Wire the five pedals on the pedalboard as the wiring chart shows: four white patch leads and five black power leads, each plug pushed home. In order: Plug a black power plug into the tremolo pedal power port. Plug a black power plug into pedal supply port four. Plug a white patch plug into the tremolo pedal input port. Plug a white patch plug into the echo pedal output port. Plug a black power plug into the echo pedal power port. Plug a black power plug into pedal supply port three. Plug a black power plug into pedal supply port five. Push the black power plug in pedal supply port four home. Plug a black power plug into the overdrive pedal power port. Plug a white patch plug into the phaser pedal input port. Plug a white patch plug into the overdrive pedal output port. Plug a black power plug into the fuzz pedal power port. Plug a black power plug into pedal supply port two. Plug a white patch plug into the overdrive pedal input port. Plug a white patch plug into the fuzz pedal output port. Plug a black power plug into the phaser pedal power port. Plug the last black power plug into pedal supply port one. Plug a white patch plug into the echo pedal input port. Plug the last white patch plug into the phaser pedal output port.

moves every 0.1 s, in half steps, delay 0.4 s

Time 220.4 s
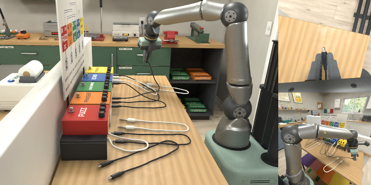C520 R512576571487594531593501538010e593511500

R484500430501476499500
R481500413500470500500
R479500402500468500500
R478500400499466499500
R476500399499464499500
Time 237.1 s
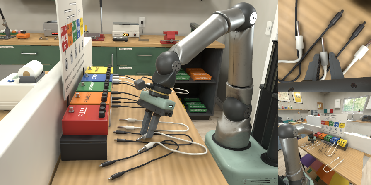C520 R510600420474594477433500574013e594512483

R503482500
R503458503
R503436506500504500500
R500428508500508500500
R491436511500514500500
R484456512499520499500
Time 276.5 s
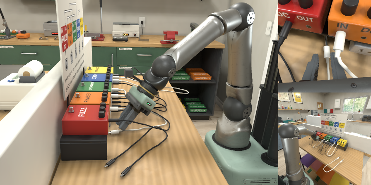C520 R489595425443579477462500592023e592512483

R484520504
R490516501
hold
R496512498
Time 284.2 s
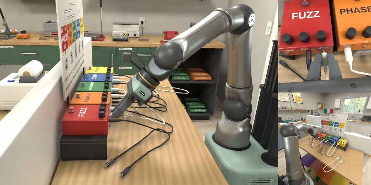C520 R485581417436576495492500600013e590513477

R504500502
R506500503
hold
hold
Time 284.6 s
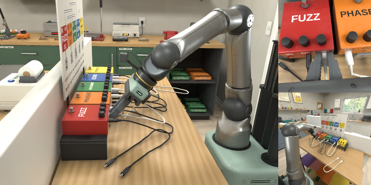C520 R484581417436577495493500600013e588514476

R504500502500502500514
R504496502500502500508
R507480502501500499500
R516466499500498497500
R544464503500492494500
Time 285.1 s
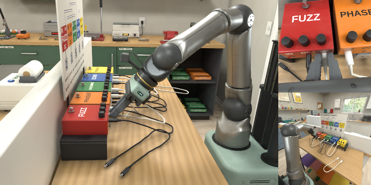C520 R484581417434575495492500600013e589513477

R572468504500486492500
R590482506503480489500
R593496506503476486505
R578500504503474483500
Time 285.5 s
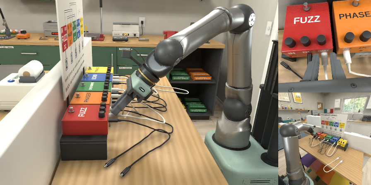C520 R486577417435576495492500600021e591513478

R555502500506472483500
R528504498506472483500
R507502499506474483504
R494504497508474485500
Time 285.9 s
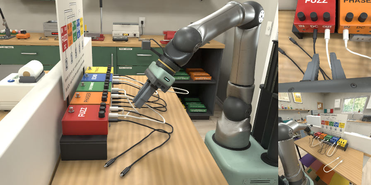C520 R504572418443581487478500597022e603510487

R493502496508472485503
R493502498508474485500
R492502497509474486503
R493502496510472488500
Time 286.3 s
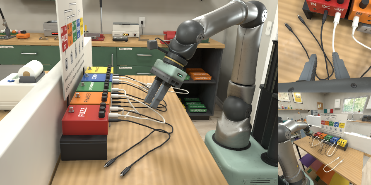C520 R512572418456588480458500591030e605510489

R492502497510474488503
R492502497512474489500
R493502498512476489500
R496502498509480492500
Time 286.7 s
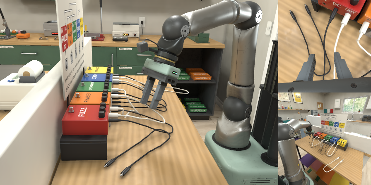C520 R510573417471593478440500580036e599511485

R496502498506486495500e486506483
hold
R500500497501498499504
hold
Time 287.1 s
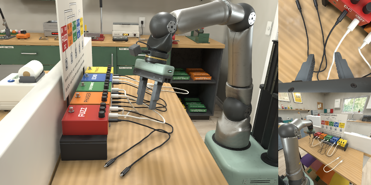C520 R509573417484597482425500566039e591512481

hold
hold
hold
R499502482500504500484
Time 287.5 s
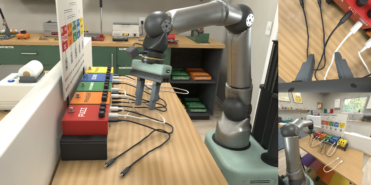C520 R508573416488598483421500561042e589513478

R498508460500508500470
R494528450500510500500
R490546457499510501500
R485562478
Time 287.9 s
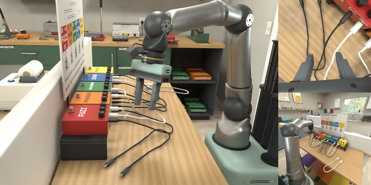C520 R508573416488598484421500562043e589513478

R482572498
R480574508500500500500
R481570507
R486554505
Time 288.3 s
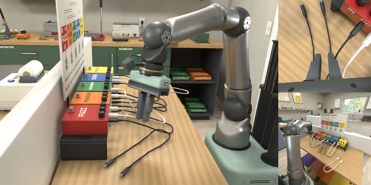C520 R506581406486598484426500567013e585515473

R491538505
R496518501
hold
R500500500
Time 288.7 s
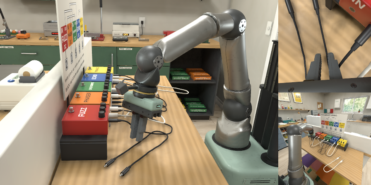C520 R502597408486598485426500567013e580517470

R500500500500500500487
hold
hold
hold
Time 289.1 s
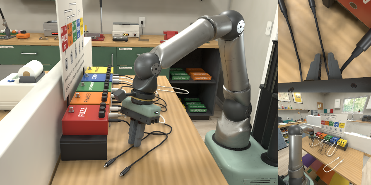C520 R501600408486598484426500567013e579518469

hold
hold
R510486507
R519474515
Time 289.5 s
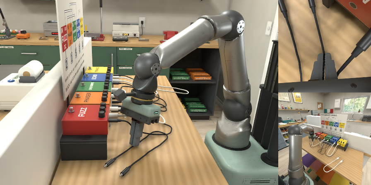C520 R501600408486598484426500567002e579518469

R533478526
R544492535
R551498543
R551500543
R550500541
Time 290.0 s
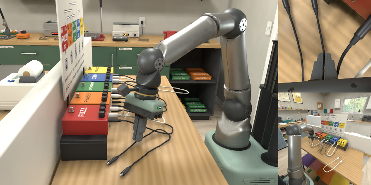C520 R504597410486598484426500567002e581516471

R548500540
R544500535
R536500529500500500514
R519500518501500499511
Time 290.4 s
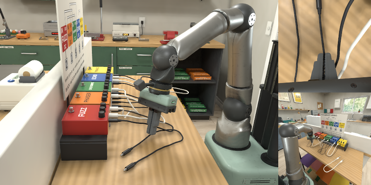C520 R515596419486598484426500567002e591512479

R505500506501500499500
hold
R500496500
R500480500
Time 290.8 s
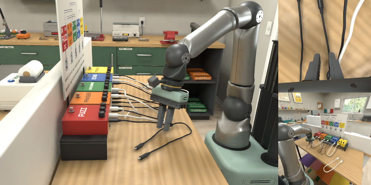C520 R524596426486598484426500567015e601510487

R499458499
R497434497500500500505
R493420490500498500517
R482424473501494499500
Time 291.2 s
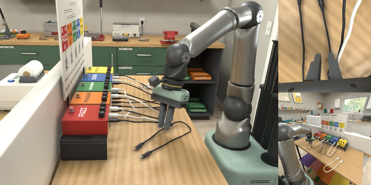C520 R524596427486598485426500567013e601510487

R467438454503490497522
R455464438503488497500
R451486431501486499511
R459500439501486499500
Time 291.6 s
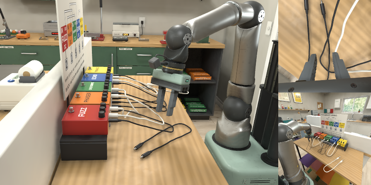C520 R523580425486598484425500566030e603510489

R472504458501490499500
R485502478
hold
hold
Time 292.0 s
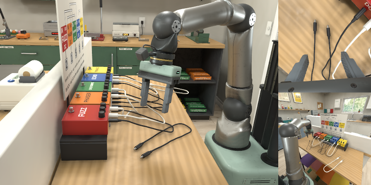C520 R514573411490598485419500558063e591512479

hold
R493502501494502505484
R484506501487504510460
R477518502481504512472
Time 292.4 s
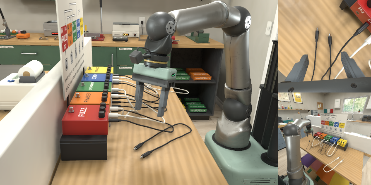C520 R511574407491599485417500556063e586515474

R475534499480504514500
R482552498487504510500
R490570493
R493580490
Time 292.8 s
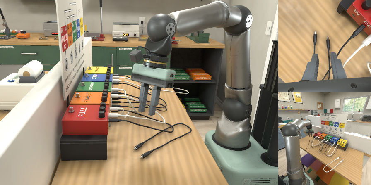C520 R509575408486597479418500557021e587514476

R495576491
R495560494
R496540496
R499520499
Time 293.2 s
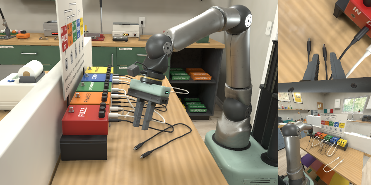C520 R505588406480594472419500559021e588514477

hold
hold
R500500500500500500479
hold
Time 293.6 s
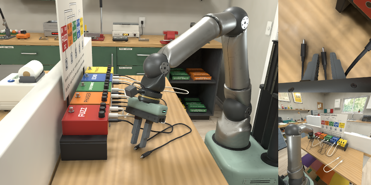C520 R504600405480594472419500559021e584515474

hold
hold
R500496500
R501480501
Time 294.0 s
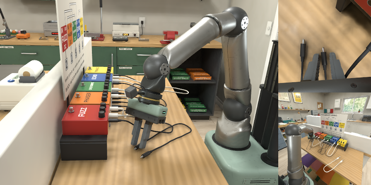C520 R504600405480594472419500559010e583515474

R503462503
R503440506
R501424507500502500500
R499420517500510500500
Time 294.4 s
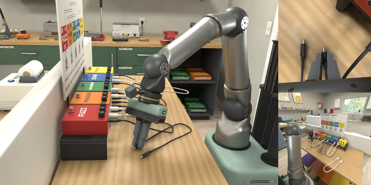C520 R504599405480594472419500559009e583515474

R492428527500518500500
R486450535500526500500
R482476539501530499500
R478492540500532500500
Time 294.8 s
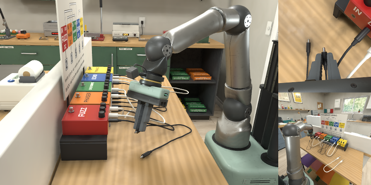C520 R505585407479594472420500560009e587514477

R479500542500534500500
R479500542500534500500
R478500540501534501500
R479500542501534501500
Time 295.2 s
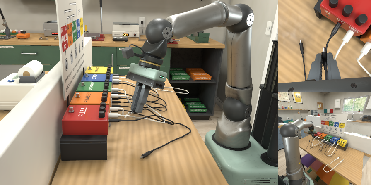C520 R501576415475594477434500575009e590513479

R480500540500534500500
R479500542500534500500
R479502539501532499500
R479506536501530499500
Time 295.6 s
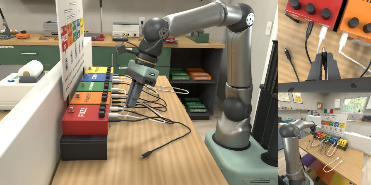C520 R496576424469594485456500590009e591512481

R479514533500528500500
R482522522500518500500
R488526511500508500500
R496518504
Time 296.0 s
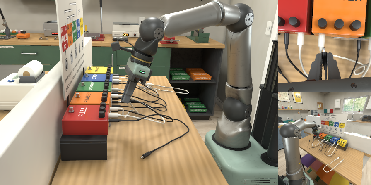C520 R492576433467594493481500598009e590512481

R500506500
hold
hold
hold
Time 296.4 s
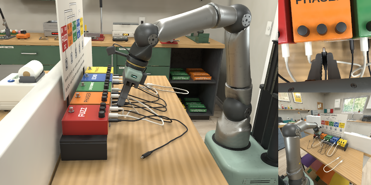C520 R489581437466594497492500600009e588513480

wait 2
R490500501
R482500501
R477500499500502500500
R479500498e488506484
R479500498
